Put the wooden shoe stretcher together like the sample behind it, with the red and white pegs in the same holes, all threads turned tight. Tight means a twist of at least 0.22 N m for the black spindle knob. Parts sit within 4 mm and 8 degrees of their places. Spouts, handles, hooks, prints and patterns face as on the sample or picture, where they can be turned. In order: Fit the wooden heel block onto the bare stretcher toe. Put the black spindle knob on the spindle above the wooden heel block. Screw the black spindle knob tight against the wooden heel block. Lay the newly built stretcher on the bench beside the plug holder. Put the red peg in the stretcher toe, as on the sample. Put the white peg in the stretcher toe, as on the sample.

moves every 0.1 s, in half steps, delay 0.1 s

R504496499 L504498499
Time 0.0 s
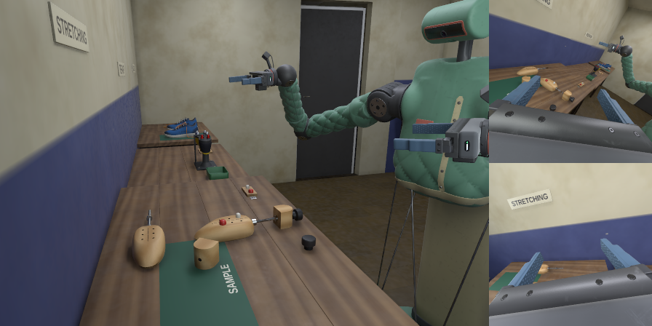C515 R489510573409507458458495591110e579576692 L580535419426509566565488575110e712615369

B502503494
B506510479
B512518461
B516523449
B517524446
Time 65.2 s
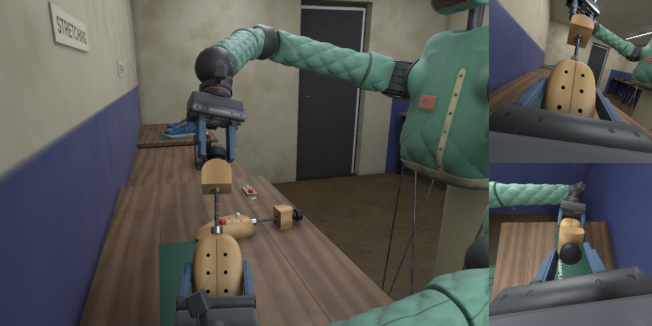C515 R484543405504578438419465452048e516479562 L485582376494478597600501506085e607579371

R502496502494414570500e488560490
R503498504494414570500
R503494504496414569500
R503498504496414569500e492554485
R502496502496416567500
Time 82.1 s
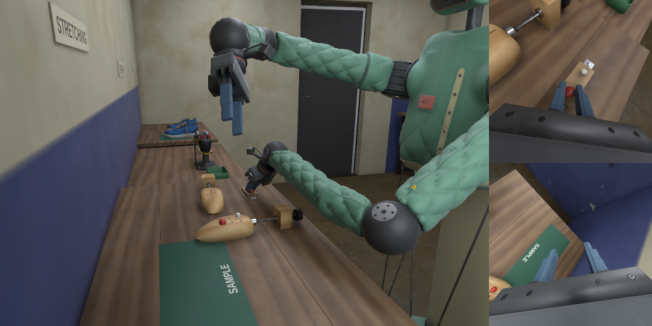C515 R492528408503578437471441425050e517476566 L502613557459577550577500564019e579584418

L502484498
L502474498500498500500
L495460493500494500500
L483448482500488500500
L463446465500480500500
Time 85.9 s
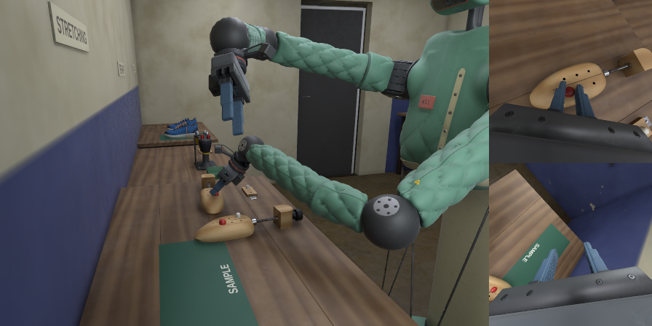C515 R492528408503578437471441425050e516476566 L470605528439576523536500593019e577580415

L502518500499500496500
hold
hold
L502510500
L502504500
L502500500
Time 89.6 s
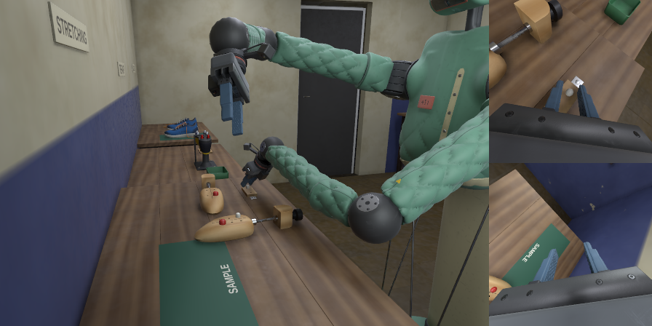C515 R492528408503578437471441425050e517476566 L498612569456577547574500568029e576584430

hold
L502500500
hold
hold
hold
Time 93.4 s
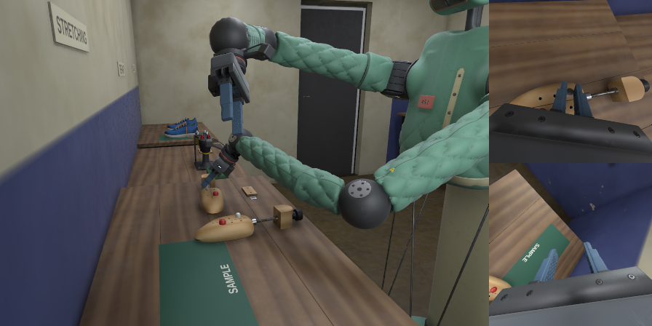C515 R492528408503578437471441425050e517476566 L460602541437576513520500598014e570577434

L502502500
hold
hold
L502506500
L502510500
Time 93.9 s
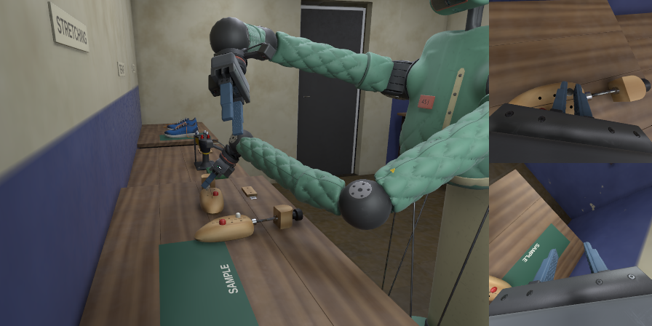C515 R492528408503578437471441425050e517476566 L460603541436576513520500598014e570577434

L502514500
L502520500
L502522500500500498500
L502518500
hold
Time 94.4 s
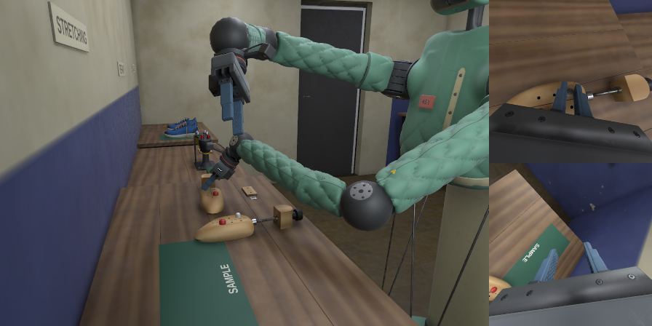C515 R492528408503578437471441425050e516476566 L460605541436576513520500598014e571578434

hold
L502510500
L502504500
L502500500
L502498500500500498510
L502496500
hold
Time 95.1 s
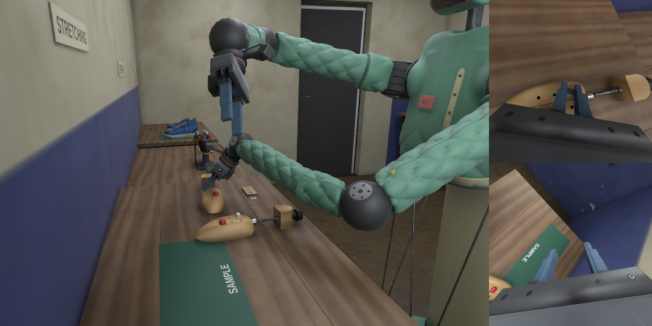C515 R492528408504578437471441425050e517476566 L460605541437577513520500598023e571578434

hold
hold
L504490497
L506480497
L516466496
L529456494
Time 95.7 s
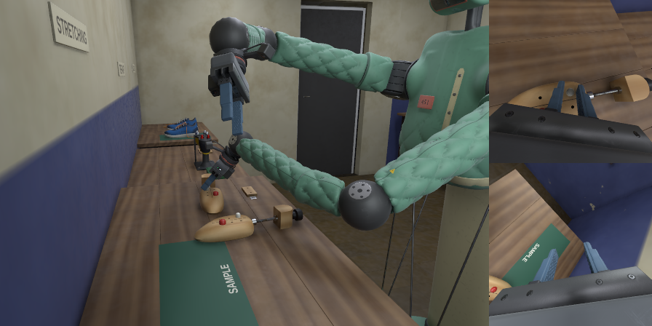C515 R492528408503578437471441425050e517476566 L460603540437577513520500598024e570577433

L553452488
L571452488
L575460487
L567468486
L545480491
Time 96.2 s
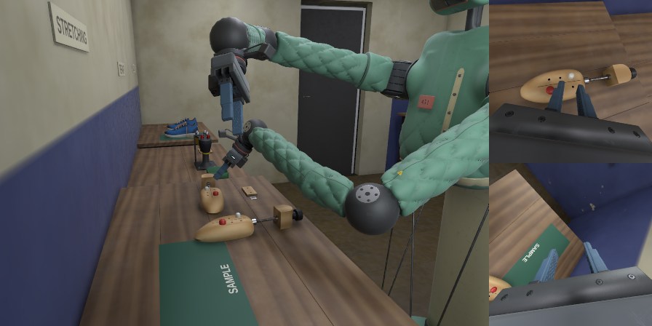C515 R492528408503578437471441425050e517476566 L475592538437576513520500598024e573577424

L523488495
L510494499
L506496499
hold
hold
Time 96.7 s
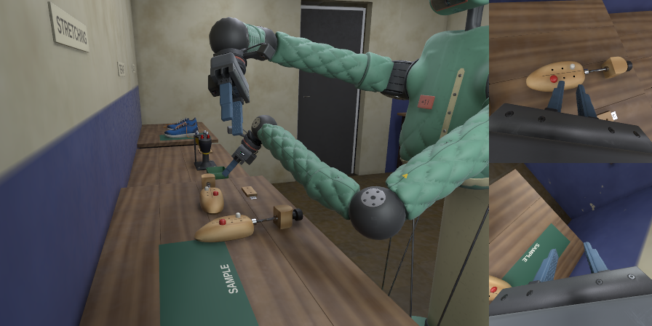C515 R492528408504578437471441425050e517476566 L480590537437577513520500598024e573577423

hold
hold
hold
hold
hold
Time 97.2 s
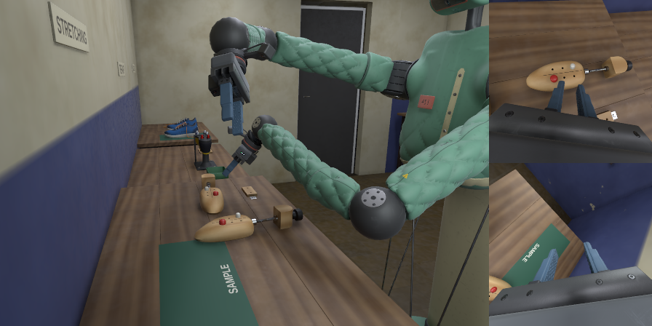C515 R492528408503578437471441425050e517476566 L480590537437577513520500598024e573577423

hold
hold
hold
hold
hold
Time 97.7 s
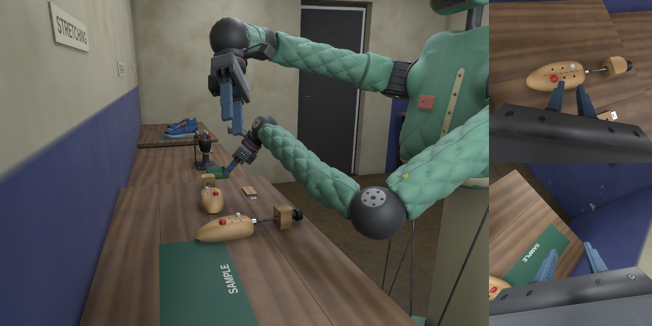C515 R492528408503578437471441425050e517476566 L480590537437577513520500598024e573577423

done
